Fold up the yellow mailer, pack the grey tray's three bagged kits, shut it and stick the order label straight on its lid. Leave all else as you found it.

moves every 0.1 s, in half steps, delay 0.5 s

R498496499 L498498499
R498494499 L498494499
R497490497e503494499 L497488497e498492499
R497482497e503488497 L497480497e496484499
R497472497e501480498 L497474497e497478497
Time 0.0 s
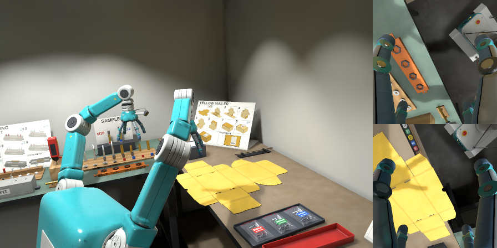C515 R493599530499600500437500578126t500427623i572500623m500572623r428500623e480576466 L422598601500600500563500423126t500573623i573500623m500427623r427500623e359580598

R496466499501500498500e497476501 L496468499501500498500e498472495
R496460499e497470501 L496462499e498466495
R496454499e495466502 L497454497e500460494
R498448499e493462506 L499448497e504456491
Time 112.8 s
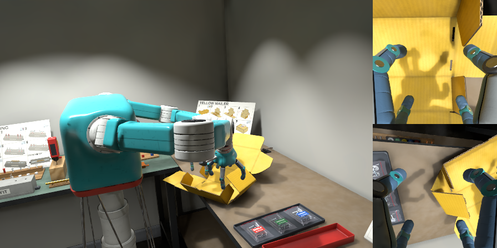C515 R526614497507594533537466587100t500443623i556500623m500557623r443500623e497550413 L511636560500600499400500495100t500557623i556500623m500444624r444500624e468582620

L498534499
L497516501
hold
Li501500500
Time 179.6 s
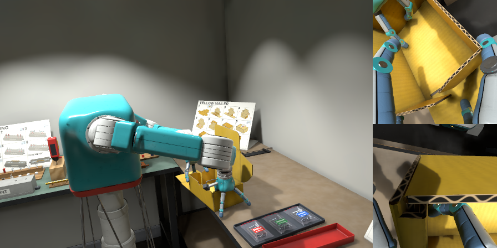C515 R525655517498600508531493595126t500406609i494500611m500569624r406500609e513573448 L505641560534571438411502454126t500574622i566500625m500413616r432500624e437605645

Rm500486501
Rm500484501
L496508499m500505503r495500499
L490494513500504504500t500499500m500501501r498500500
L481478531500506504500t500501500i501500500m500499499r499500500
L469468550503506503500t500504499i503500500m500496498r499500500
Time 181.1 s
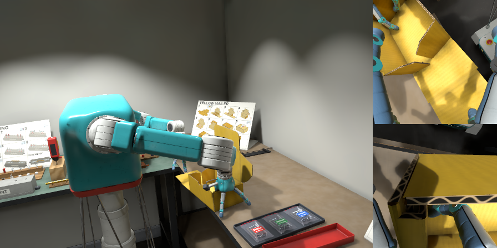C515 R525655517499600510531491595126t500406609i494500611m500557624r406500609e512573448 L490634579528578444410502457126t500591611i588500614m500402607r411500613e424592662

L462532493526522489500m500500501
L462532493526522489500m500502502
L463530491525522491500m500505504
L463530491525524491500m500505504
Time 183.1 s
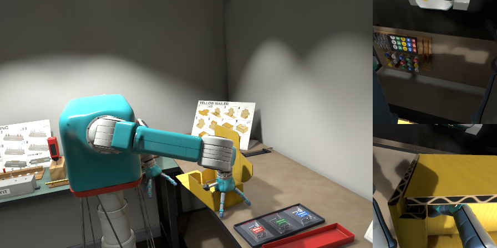C515 R525655517499600510530491595126t500406609i494500611m500557624r406500609e512573448 L454663576529595487413532539126t500591611i591500612m500407610r407500611e423606654

Li482500505
Li482500504
Li482500502
Li482500501
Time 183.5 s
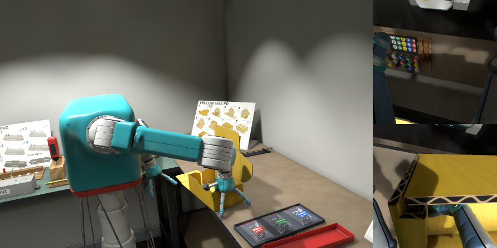C515 R525655517499600510530491595126t500406609i494500611m500557624r406500609e512573448 L454663576529595487413532538126t500591612i572500623m500403607r405500610e423606654

Li482500500
Li482500498
L503504499500498500500i482500497e503500499
L504530491499488493500i483500496e484524485
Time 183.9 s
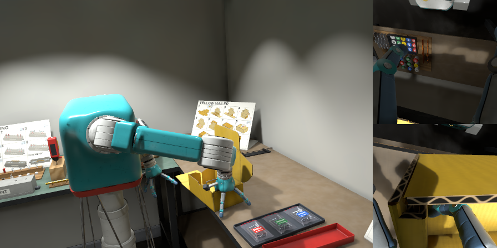C515 R525655517499600510530491595126t500406609i494500611m500557624r406500609e512573448 L454663576529595487413532538126t500591612i548500628m500403607r405500610e423606654

L505554483495476485500i483500495e464548472
L507554481494476487500i484500494
L518538488496482490500i484500493
L552522495496490488500i485500492
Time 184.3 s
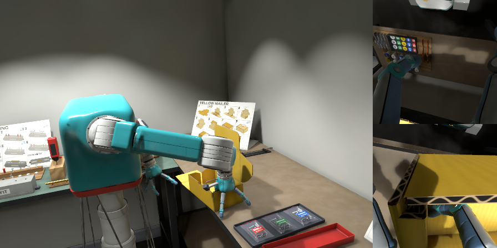C515 R525655517499600510530491595126t500406609i494500611m500557624r406500609e512573448 L454664576529595487413532538126t500591612i529500627m500403607r405500610e423606654

L577508501497496490500i486500491
L563480504499500493500i487500491
L531452504i490500493
Ri498500498 L509434504500504500500i494500495e526470517
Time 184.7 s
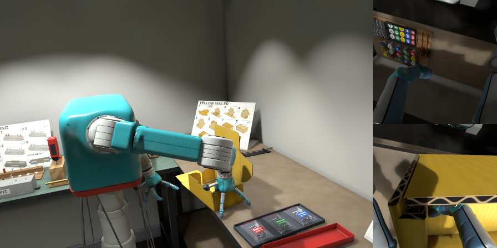C515 R525655517499600510530491595126t500406609i494500611m500557624r406500609e512573448 L456674573540591489412541523126t500590612i510500620m500403607r405500610e417615648

Ri497500497 L507426505501508503500
Ri497500498 L512422503499512504500
L517422500493514506500
L528430494481512503500m500496496
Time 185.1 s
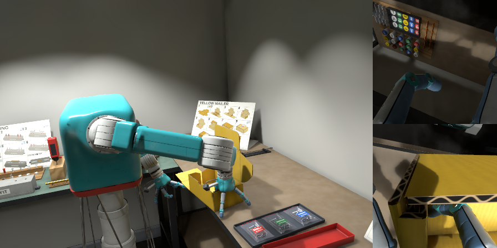C515 R526655517499600510531491595126t500406609i494500611m500557624r406500609e512573448 L468670574545589488414546521126t500590612i494500610m500404608r405500610e422613648

L542440491471510503500m500495496
L558444495467508508500m500494495
L572442499471508514500m500495495
L581438498475508518500m500499499e546430510
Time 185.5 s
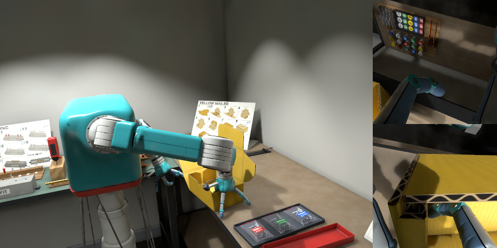C515 R526655517499599510531491595126t500406609i493500610m500556624r406500609e512573447 L469654574541590483414544527126t500590612i491500608m500406610r405500610e428604653

L583438492483506517500m500499499
L577448481494504515500
L563464467507504514500
L546482460522502515500m500499499
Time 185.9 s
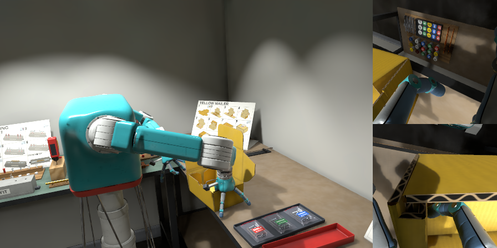C515 R526655517499600510531491595126t500406609i493500610m500556624r406500609e512573448 L480642573534586462413544523126t500590612i491500608m500401606r405500610e432592659

L531494456530500516500
L520502461535500516500
L515506467535500516500
L515508474535500516500
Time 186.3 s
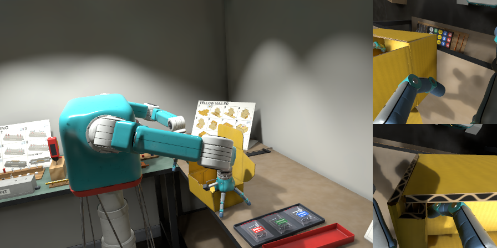C515 R526655517499600510531491595126t500406609i493500610m500556624r406500609e512573448 L496631569523587456410536524126t500591612i491500608m500401606r405500610e445582654

L513506477533500515500
L509504484522500511500
hold
L502500501
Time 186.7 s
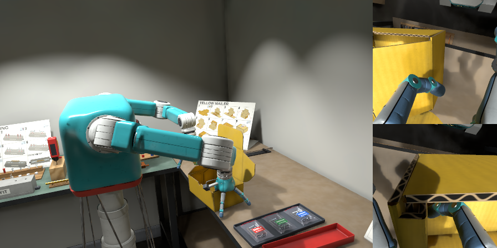C515 R526655517499600510531491595126t500406609i493500610m500556624r406500609e512573448 L500631562512597478406518530126t500591612i491500608m500400605r405500610e461577638

hold
hold
L512504481493500497500
L519508464487500495500
